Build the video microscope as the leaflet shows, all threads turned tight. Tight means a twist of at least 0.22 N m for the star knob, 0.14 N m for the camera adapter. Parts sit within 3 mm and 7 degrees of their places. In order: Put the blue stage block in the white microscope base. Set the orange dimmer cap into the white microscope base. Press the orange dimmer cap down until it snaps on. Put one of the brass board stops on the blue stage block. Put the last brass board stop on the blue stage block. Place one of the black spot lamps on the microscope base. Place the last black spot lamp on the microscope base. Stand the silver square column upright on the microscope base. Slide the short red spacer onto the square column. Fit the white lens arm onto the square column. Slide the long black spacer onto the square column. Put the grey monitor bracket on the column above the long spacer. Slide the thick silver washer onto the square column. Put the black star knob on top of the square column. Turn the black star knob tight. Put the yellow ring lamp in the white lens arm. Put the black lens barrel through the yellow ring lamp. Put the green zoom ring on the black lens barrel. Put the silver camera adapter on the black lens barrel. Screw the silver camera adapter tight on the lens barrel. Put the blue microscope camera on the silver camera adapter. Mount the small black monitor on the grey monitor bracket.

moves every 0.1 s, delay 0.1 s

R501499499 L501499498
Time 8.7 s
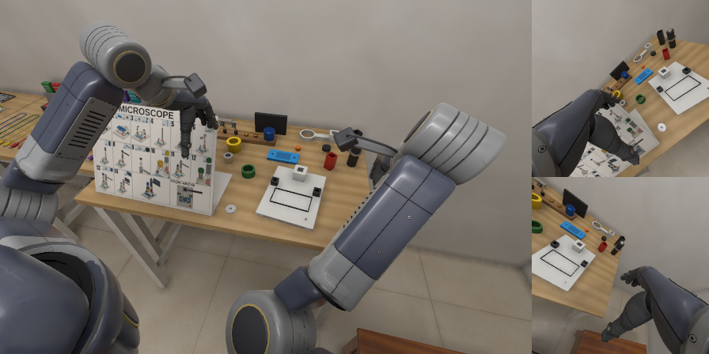C545 R556590329500600500536500593096t515488623i521606624m504606625r487607622l472604602e504589269 L463580363500600500464500407096t515512623i521394624m504394625r487393622l472396602e401576307 E521545

R501498499 L501498499
R501494498e500494500 L501493499e500495500
R500488498e500489499 L500487498e500489500
R500483498e500483499 L500482498e500483499
R501478498e500479500 L500478498e500479500
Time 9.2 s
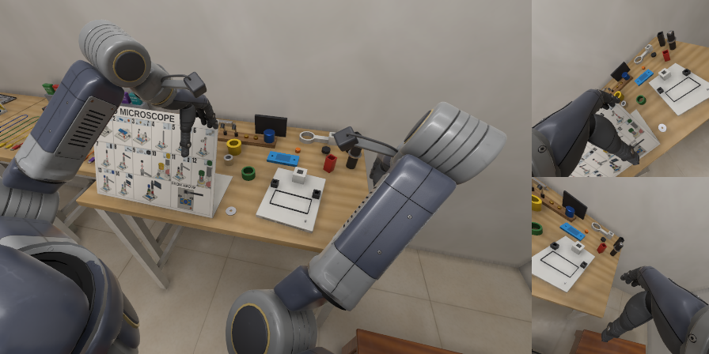C545 R556590329500600500536500593096t515488623i521606624m504606625r487607622l472604602e504590269 L463580363500600500464500407096t515512623i521394624m504394625r487393622l472396602e401577307 E521545

R501474499e500475502 L501474499e501476501
R501472499e501474503 L501472499e501475502
R501475499e501477502 L501475499e500477501
R500478498e500479500 L501478498e500479500
R500479498e500480500 L501478498e500480500
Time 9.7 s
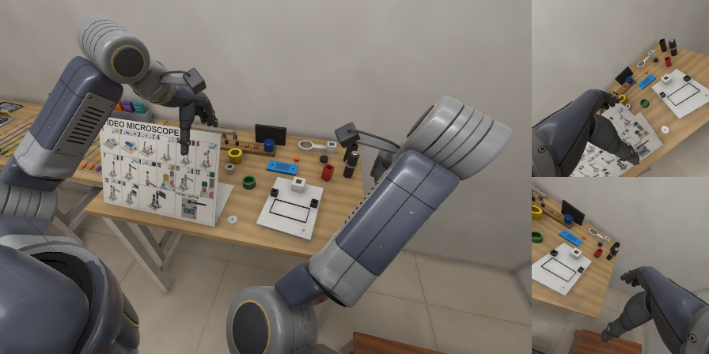C545 R556589329500600500536500593096t515488623i521606624m504606625r487607622l472604602e504589270 L464579363500600500464500407096t515512623i521394624m504394625r487393622l472396602e401576308 E521545

R500479498e500479500 L500478498e500479500
R501480499e500480500 L500479498e500481500
R501480499e500480500 L501479498e500481500
R501479498e501480500 L501479499e501480501
R501477498e501478501 L501477499e500478501
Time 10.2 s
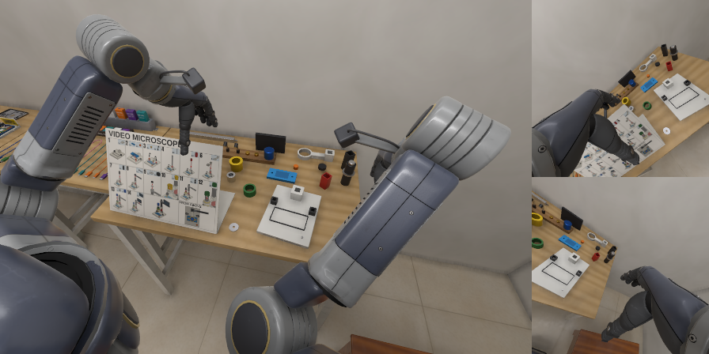C545 R556589329500600500536500593096t515488623i521606624m504606625r487607622l472604602e504589270 L464578363500600500464500407096t515512623i521394624m504394625r487393622l472396602e401576308 E521545

R501478498e500479501 L501478498e500479500
R501482499e500482499 L501481498e500482500
R500481499e500481499 L500480498e500481500
R500479498e500479500 L500479498e500480500
R501479498e500479501 L501479498e500480500
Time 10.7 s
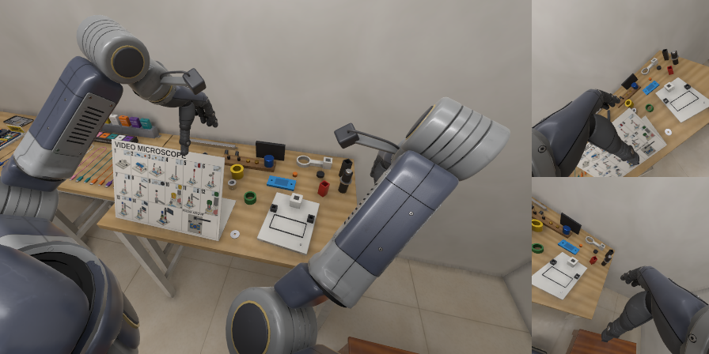C545 R556589329500600500536500593096t515488623i521606624m504606625r487607622l472604602e504589270 L463579363500600500464500407096t515512623i521394624m504394625r487393622l472396602e401576308 E521545

R501480498e501481500 L501480498e500481500
R501484498e500483498 L501484499e500483499
R501490498e500489497 L501490499e500489498
hold
hold
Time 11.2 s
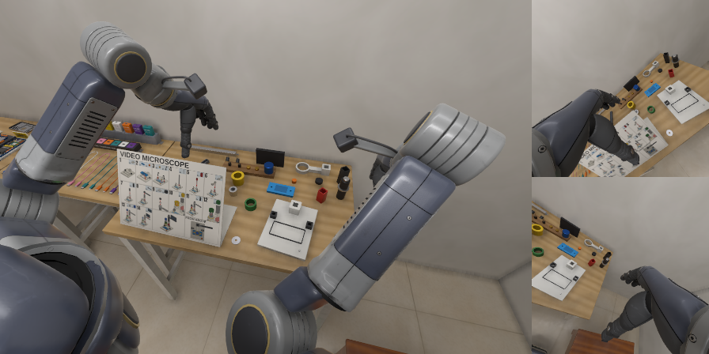C545 R556591329500600500536500593096t515488623i521606624m504606625r487607622l472604602e504590269 L464581363500600500464500407096t515512623i521394624m504394625r487393622l472396602e401577307 E521545

hold
hold
L501498498
L500500496500501500500t500496501i500504501m500504500r500504500l500503502
L498509489500508500500t500489501i500512501m500512500r500512500l500509505
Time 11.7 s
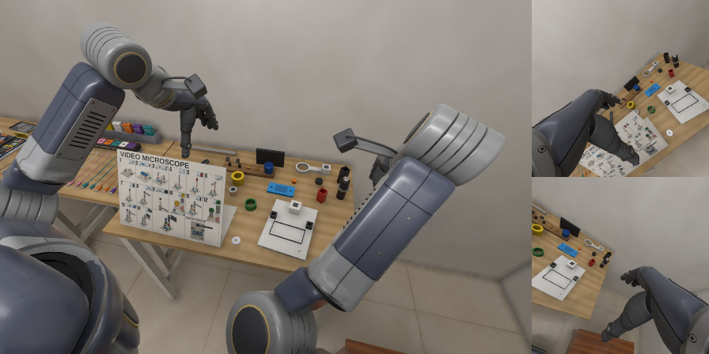C545 R556591329500600500536500593096t515488623i521606624m504606625r487607622l472604602e504589269 L464581363500600500464500407096t515512623i521395624m504394625r487393622l472396602e401577307 E521545

L494521481501517500500t500489501i500513501m500512500r500512500
L491531473501524500500t500489500i500510500m500512500r500512500l501509504
L489537468500529500500t500492501i500502500m500502500r500506500l501505502
L489539466500531500500t500497500i500502500m500502500r500502500l500501500
R501499499 L490539467500531500500t500492500i500504500m500502500r500501500l500501500e501535463
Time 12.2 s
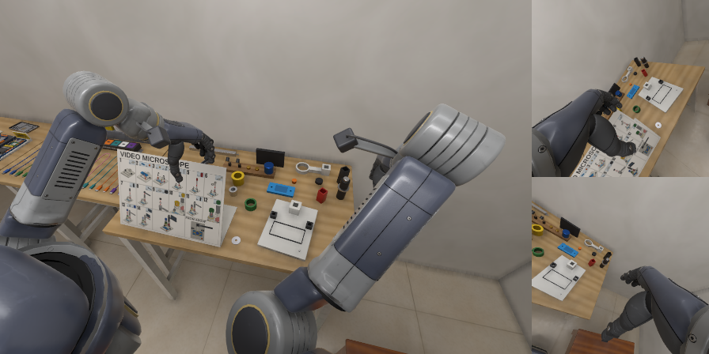C545 R556591329500600500536500593096t515488623i521606624m504606625r487607622l472604602e504589269 L459596351500600500431500428073t515496625i521409626m504408625r488409622l473408608e398592294 E521545

L491539467500531500500t500483499i500510500m500506500e504530465
L490540467500531501500t500498500i500501500m500501500e507527468
L489540467500530501500t500507500i500497500m499500500l500503501e509524471
L489537469500529500500m500499500e509519474
L492530474500524500500e507513481
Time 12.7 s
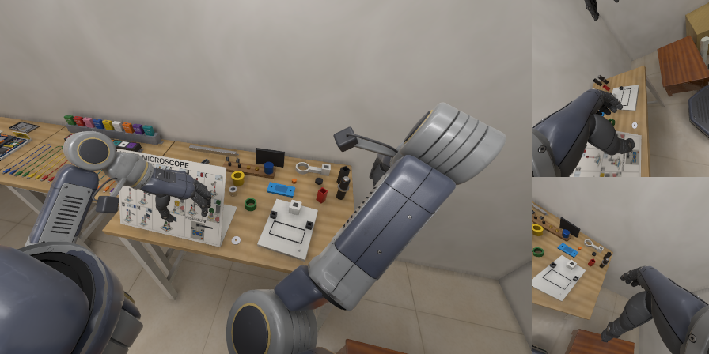C545 R556590329500600500536500593096t515488623i521606624m504606625r487607622l472604602e504589269 L454616335500600500404500472063t515490625i521413626m504411625r488410622l473409608e401609275 E521545

L494522481500518500500
L497511489500510500500
L500503496
hold
L500499499500500501500
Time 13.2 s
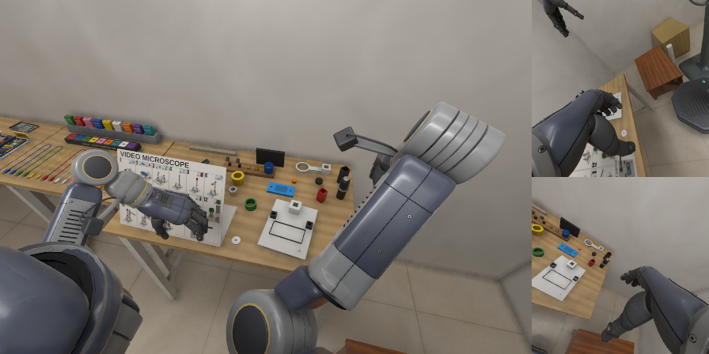C545 R556590329500600500536500593096t515488623i521606624m504606625r487607622l472604602e504589270 L451626327501600500400501500069t515495625i521411626m504411625r488410622l473411609e404614269 E521545

hold
R501499498
R503497500501500500500
R505495502503500500500e505501504
R507493503504499500500e508503506
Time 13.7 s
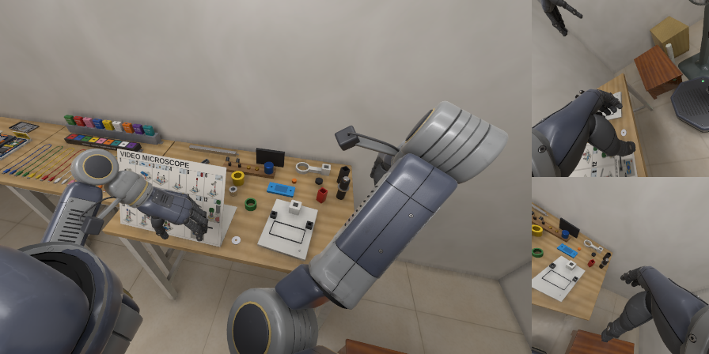C545 R557590330500600501536499593096t515488623i521606624m504606625r487607622l472604602e504589270 L451626327500600500400500500069t515495625i521411626m504411625r488410622l473411609e404614269 E521545

R510491504505499500500e510504508
R512489505506499499500e513504510
R514486506507499499500e516505512
R515484507508498498500e519505513
R517483507508497497500e522505514
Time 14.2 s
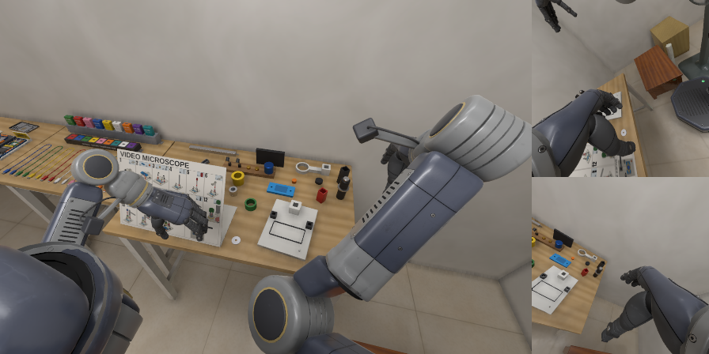C545 R563584334501599512534489593096t515488623i521606624m504606625r487607622l472604602e511591275 L451626327500600500400500500069t515495625i521411626m504411625r488410622l473411609e404614269 E521545

R519481507509497497500e525506514
R520479506510497496500e528507514
R520479505509496495500e531508514
R520479504509495494500e535508513
R520479503509494493500e537508511
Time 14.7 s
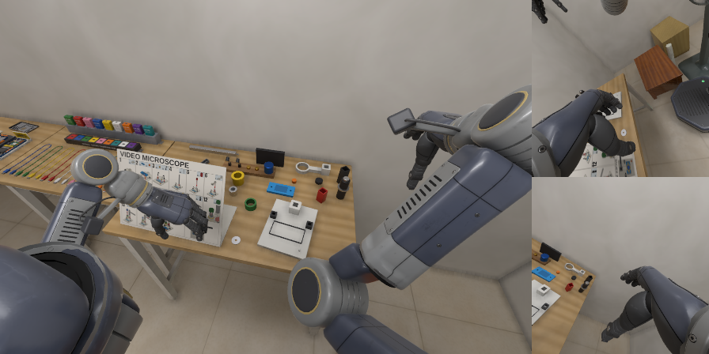C545 R573573339508596528526471592096t515488623i521606624m504606625r487607622l472604602e525594283 L451626327500600500400500500069t515495625i521411626m504411625r488410622l473411609e404614269 E521545

R520480501508493492500e540508509
R519482499507492491500e543509506
R518484497506491490500e544508504
R517488495505491489500e546510500
R516492494503490489500e547510496
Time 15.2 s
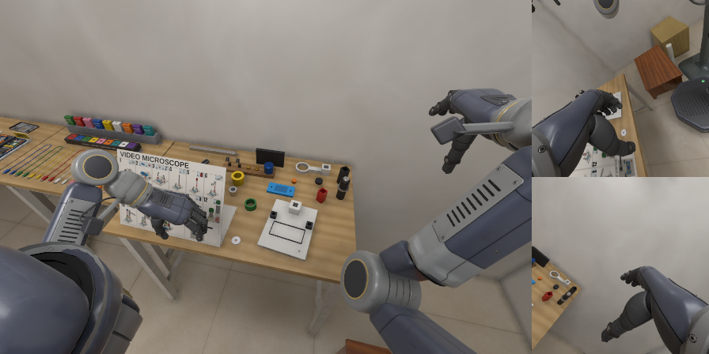C545 R583563340519589542506456590096t515488623i521606624m504606625r487607622l472604602e547598287 L451626327500600500400500500069t515495625i521411626m504411625r488410622l473411609e404614269 E521545

R515497492501490488500e548510491
R514502490499489488500e549509487
R515506488496489488500e547508485
R516511486495490488500e546508480
R518516485493491488500e544508475
